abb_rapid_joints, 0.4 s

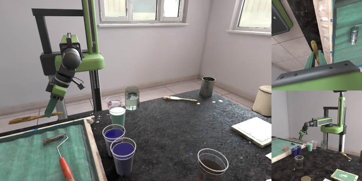R joints 4 48 -31 -89 -91, 614 -167 68, -1 -51 -86, 100 -3 0, 15. Torso joints 548. Camera 1306 -60 445, -83 38 -42, 41 91 0
MoveAbsJ [3.6,48.1,-30.8,-88.8,-91.5], vmax, fine, tool0;
g_MoveTo 15.4;
Set_torso [548.1];

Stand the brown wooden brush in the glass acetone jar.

MoveAbsJ [3.5,47.9,-31.1,-88.9,-91.4], vmax, fine, tool0;
g_MoveTo 12.6;
Set_torso [596.1];
